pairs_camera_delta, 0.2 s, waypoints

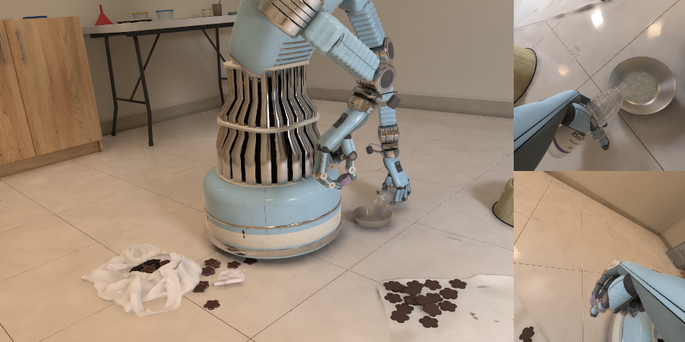R 204 16 1079, 42 84 34, -89 45 -1, 22, tips 15 70 128, 25 108 129, 6 108 129, -9 65 58, -21 62 51. L 483 98 1735, -39 58 71, -56 -77 32, 17, tips 15 -64 128, 25 -102 127, 6 -92 128, -11 -109 122, -28 -126 107. Camera 739, -7 -94 -32

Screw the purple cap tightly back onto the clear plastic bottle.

R: position x=+0 y=+0 z=+0 rotation rx=+0.0 ry=+0.3 rz=+0.0 grip=-15 thumb thumb_x=+2 thumb_y=+18 thumb_z=-6 index index_x=-2 index_y=-12 index_z=-2 middle middle_x=+0 middle_y=-12 middle_z=-4 ring ring_x=-1 ring_y=+0 ring_z=+0 little little_x=+1 little_y=+0 little_z=+0 | L: position x=+0 y=+0 z=+0 rotation rx=+0.2 ry=+0.1 rz=-0.4 grip=-14 thumb thumb_x=+1 thumb_y=-12 thumb_z=-2 index index_x=-1 index_y=+8 index_z=-1 middle middle_x=+0 middle_y=+7 middle_z=-2 ring ring_x=+0 ring_y=+0 ring_z=+0 little little_x=+0 little_y=+0 little_z=+0
